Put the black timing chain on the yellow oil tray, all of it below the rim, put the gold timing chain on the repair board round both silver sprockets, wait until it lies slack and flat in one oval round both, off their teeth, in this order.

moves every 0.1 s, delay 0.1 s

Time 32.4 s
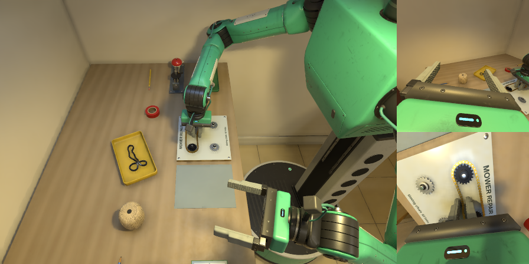C552 R497698404500600499400500507015e524638494 L511625300405508530531520593110e634681283

hold
hold
R501499501500500500485
hold
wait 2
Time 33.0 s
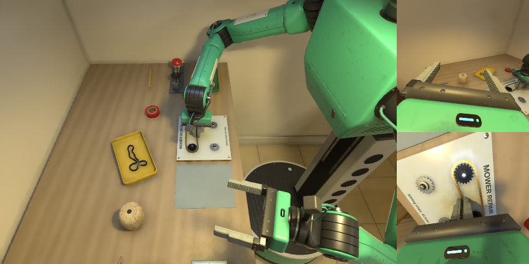C552 R497698405500600499400500507004e524637494 L511625300405508530531520593110e634681283

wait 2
R501498500
R501496500500502500500
R500493499500504500500
R500490498500506500500
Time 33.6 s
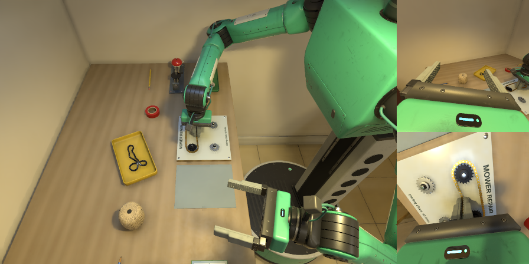C552 R498697404500600499400500509004e524637494 L511625300405508530531520593110e634681283

R499486498500509501500
R499483498500511501500
R499479498501513500500
R498477498501514500500
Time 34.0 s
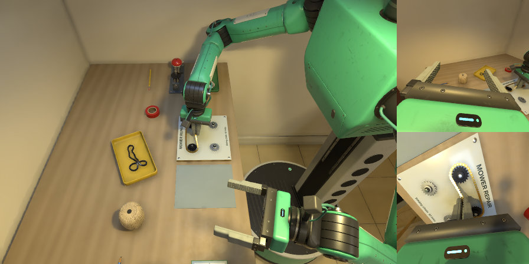C552 R497692404499600499402500521004e523636493 L511625300405508530531520593110e634681283

R498475499500516500500
R498474500500517500500
R497474502500518500500
R498476504500518500500
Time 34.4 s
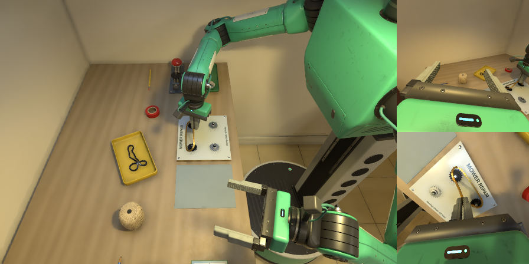C552 R496681403500600500410500544004e521634492 L511625300405508530531520593110e634681283

R498477507500518500500
R498478509500518500500
R498479510500517500500e497486507
R498479511501517500500e495478509
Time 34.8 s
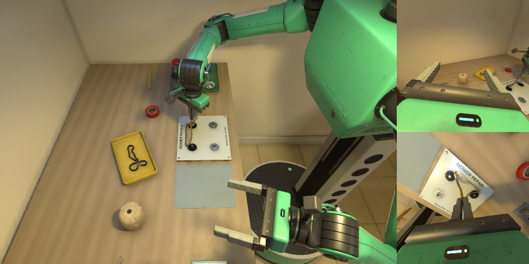C552 R494671406500600500426500568004e521631494 L511625300405508530531520593110e634681283

R498478512500517500500e498481509
R498478512500516500500e499482510
R499477511500516500500e497478508
R499475510500515500500e498480508
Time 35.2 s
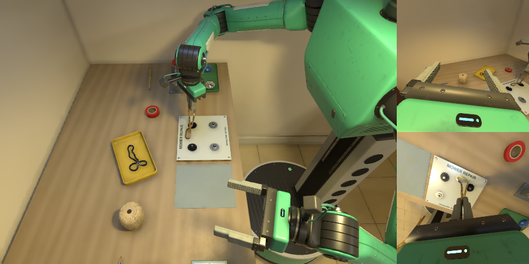C552 R493662410500600500446500584004e519623498 L511625300405508530531520593110e634681283

R500475508500514500500e498480507
R502475507500514500500e497477505
R506476507500513500500e499480506
R511479509500512500500e502481509
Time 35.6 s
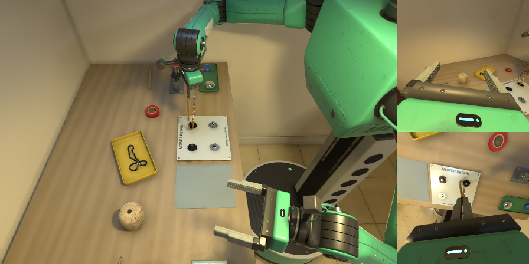C552 R493651414500600500467500594004e518613502 L511625301405508530531520593110e634681283

R517485511500511500500e506481515
R522489512500510499500e508487515
R525494513500509499500
R525500513500508500500
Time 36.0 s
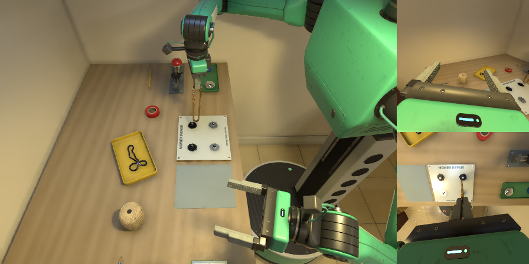C552 R499644419500600500483500599004e521605507 L511624301405508530531520593110e634681283

R525504512500507500500
R524506511500505499500
R520507510500504500500
R514506507500503500500
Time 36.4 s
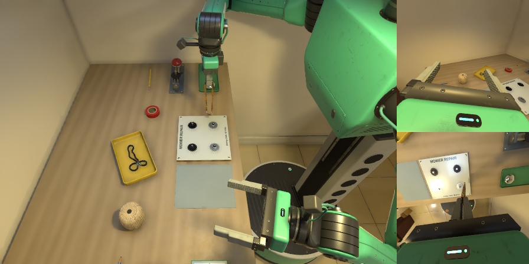C552 R510646424500600500494500600004e526606514 L511624301405508530531520593110e634681283

R509505504
R505504501
hold
hold
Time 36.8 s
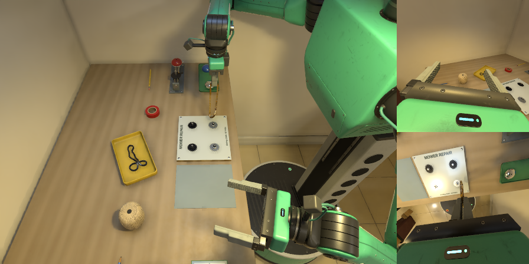C552 R514648426500600500497500600004e529607517 L511624301405508530531520593110e634681283

hold
hold
hold
hold
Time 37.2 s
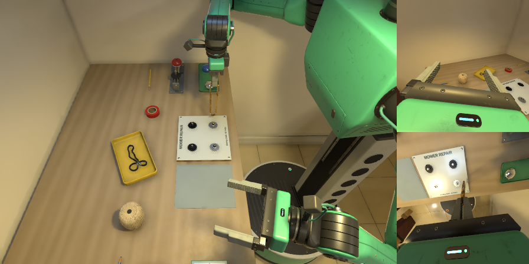C552 R514648426500600500497500600004e529607517 L511624301405508530531520593110e634681283

hold
hold
hold
hold
